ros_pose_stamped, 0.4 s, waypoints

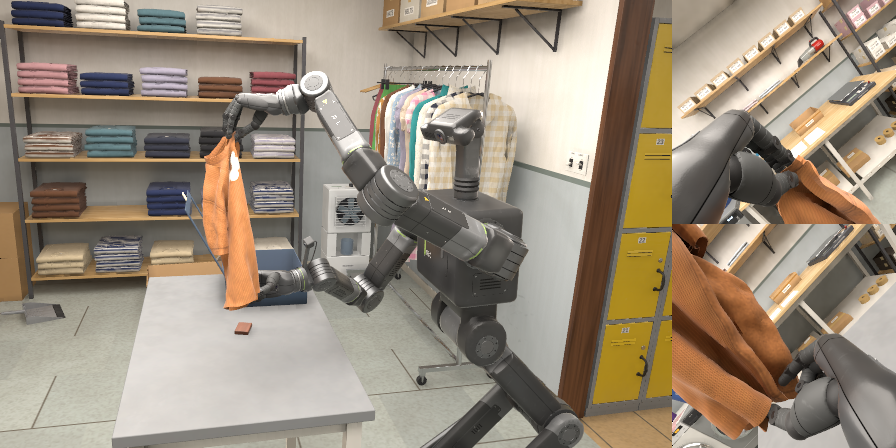R 578 10 189, 62 78 -10, 78 -62 0, 13, tips 15 27 124, 15 66 125, 6 44 75, -10 41 66, -22 39 60. L 607 -19 573, 54 -16 -82, -79 24 -57, 0, tips 15 -36 124, 22 -51 126, 4 -51 127, -12 -47 122, -27 -49 110. Base. Camera 683 1308 713, -23 -94 -26, -97 23 4
right_pose: {position: {x: 0.5778, y: 0.0105, z: 0.1888}, orientation: {x: -0.668, y: -0.323, z: -0.604, w: 0.290}}
right_gripper: {position: 0.0127}
right_thumb: {thumb_x: 0.0150, thumb_y: 0.0270, thumb_z: 0.1243}
right_index: {index_x: 0.0149, index_y: 0.0658, index_z: 0.1250}
right_middle: {middle_x: 0.0063, middle_y: 0.0437, middle_z: 0.0745}
right_ring: {ring_x: -0.0099, ring_y: 0.0406, ring_z: 0.0658}
right_little: {little_x: -0.0217, little_y: 0.0393, little_z: 0.0595}
left_pose: {position: {x: 0.6067, y: -0.0189, z: 0.5727}, orientation: {x: -0.569, y: 0.767, z: -0.237, w: 0.177}}
left_gripper: {position: 0.0000}
left_thumb: {thumb_x: 0.0146, thumb_y: -0.0362, thumb_z: 0.1244}
left_index: {index_x: 0.0219, index_y: -0.0511, index_z: 0.1259}
left_middle: {middle_x: 0.0044, middle_y: -0.0511, middle_z: 0.1267}
left_ring: {ring_x: -0.0124, ring_y: -0.0470, ring_z: 0.1220}
left_little: {little_x: -0.0271, little_y: -0.0487, little_z: 0.1097}
base: {forward: 0.0000, left: 0.0000, turn_left: 0.000}

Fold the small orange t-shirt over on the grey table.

right_pose: {position: {x: 0.5793, y: 0.0120, z: 0.1885}, orientation: {x: -0.668, y: -0.324, z: -0.603, w: 0.291}}
right_gripper: {position: 0.0130}
right_thumb: {thumb_x: 0.0150, thumb_y: 0.0269, thumb_z: 0.1244}
right_index: {index_x: 0.0146, index_y: 0.0663, index_z: 0.1250}
right_middle: {middle_x: 0.0063, middle_y: 0.0436, middle_z: 0.0745}
right_ring: {ring_x: -0.0100, ring_y: 0.0405, ring_z: 0.0651}
right_little: {little_x: -0.0214, little_y: 0.0393, little_z: 0.0596}
left_pose: {position: {x: 0.6069, y: -0.0189, z: 0.5724}, orientation: {x: -0.569, y: 0.767, z: -0.237, w: 0.177}}
left_thumb: {thumb_x: 0.0215, thumb_y: -0.0812, thumb_z: 0.0979}
left_index: {index_x: 0.0180, index_y: -0.0248, index_z: 0.1122}
left_middle: {middle_x: 0.0055, middle_y: -0.0360, middle_z: 0.1184}
left_ring: {ring_x: -0.0123, ring_y: -0.0476, ring_z: 0.1219}
left_little: {little_x: -0.0270, little_y: -0.0486, little_z: 0.1097}
base: {forward: 0.0000, left: -0.0001, turn_left: 0.000}
